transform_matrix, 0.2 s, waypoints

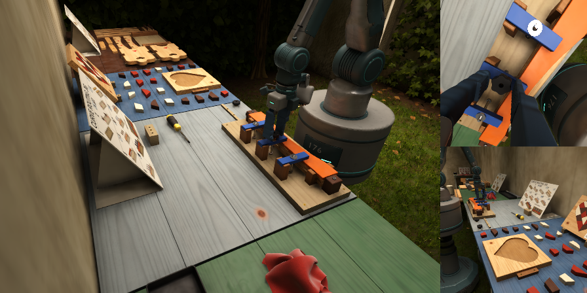R 322 -106 109, 0 0 -100, -99 13 0, 45. Base. Camera 1054 260 597, -62 -53 -58, -66 75 3
matrix: -0.135 -0.991 0.001 0.322 -0.991 0.135 0.001 -0.106 -0.001 -0.001 -1.000 0.109; gripper: 0.045
base: 0.000 0.000 0.000

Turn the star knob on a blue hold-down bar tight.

matrix: 0.411 -0.912 -0.004 0.325 -0.912 -0.411 -0.006 -0.118 0.004 0.006 -1.000 0.109
